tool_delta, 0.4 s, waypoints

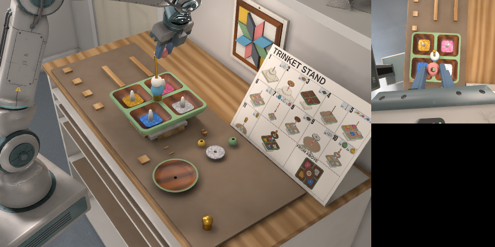R -63 688 1126, -28 91 31, 75 0 66, 28. Base. Camera 995, 0 65 76, 100 0 0

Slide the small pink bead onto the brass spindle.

R539507520505501490472 B500500500
